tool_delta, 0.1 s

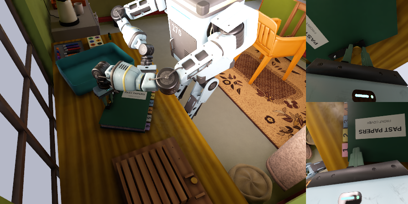R -17 758 850, 4 82 -58, -100 1 -5, 0. L -223 739 691, -1 100 1, -72 0 -69, 26. Base. Camera 813, 2 73 68, 100 -2 0

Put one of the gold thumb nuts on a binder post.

R499500501500500500500 L500500504500500504490
